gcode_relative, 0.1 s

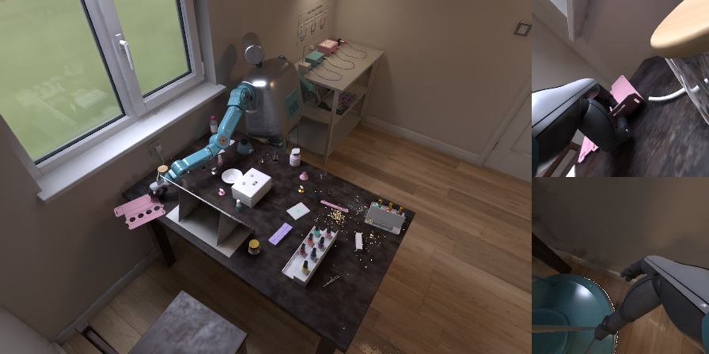R 167 -194 471, -34 52 -78, 90 -8 -43, 96, tips 15 -12 123, 21 106 124, 4 106 125. L 228 908 757, 14 23 -96, -50 -82 -27, 0, tips 18 -35 105, 20 -48 106, 7 -44 69. Base. Camera -856 1593 2058, 36 -61 -71, -86 -51 0

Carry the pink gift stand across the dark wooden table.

T2 G91 G1 X-0.8 Y-1.0 Z0.1
T2 M100 (thumb) 0.1 -2.4 -1.2
T2 M100 (index) 0.1 1.5 -1.1
